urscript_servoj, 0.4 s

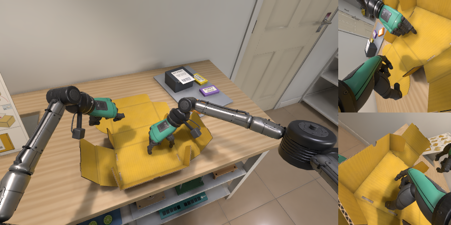R joints 76 29 -83 68 108 -61 -62, 542 -48 17, 0 0 -100, -1 100 0, 49, tips 15 3 124, 15 90 125, 7 44 74, -9 40 66, -21 39 59. L joints 75 23 -58 57 79 -69 -72, 667 125 104, 36 16 -92, -6 99 15, 29, tips 16 -17 107, 16 -78 107, 6 -44 75, -10 -40 66, -22 -39 59. Torso joints 284. Base. Camera 183 72 614, 64 -27 -72, -35 -94 3
servoj([1.3314, 0.5051, -1.4467, 1.1908, 1.8928, -1.0687, -1.0877]) # right
rq_move(125) # right
set_thumb([0.015, 0.003, 0.124]) # right
set_index([0.015, 0.090, 0.125]) # right
set_middle([0.007, 0.044, 0.074]) # right
set_ring([-0.009, 0.040, 0.066]) # right
set_little([-0.021, 0.039, 0.059]) # right
servoj([1.3135, 0.4091, -1.0074, 0.9876, 1.3781, -1.2056, -1.2503]) # left
rq_move(178) # left
set_thumb([0.016, -0.017, 0.107]) # left
set_index([0.016, -0.078, 0.107]) # left
set_middle([0.006, -0.044, 0.075]) # left
set_ring([-0.010, -0.040, 0.066]) # left
set_little([-0.022, -0.039, 0.059]) # left
set_torso([0.284])
set_base([0.000, 0.000, 0.0000])

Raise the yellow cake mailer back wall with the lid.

servoj([1.3263, 0.4929, -1.4690, 1.1659, 1.8706, -1.0749, -1.0887]) # right
rq_move(165) # right
set_thumb([0.017, 0.003, 0.124]) # right
set_index([0.017, 0.072, 0.125]) # right
set_middle([0.007, 0.044, 0.075]) # right
set_ring([-0.010, 0.040, 0.065]) # right
servoj([1.3016, 0.3898, -1.0084, 0.9505, 1.3729, -1.1823, -1.2774]) # left
set_index([0.016, -0.077, 0.107]) # left
set_little([-0.021, -0.040, 0.059]) # left
set_base([0.000, 0.000, 0.0003])
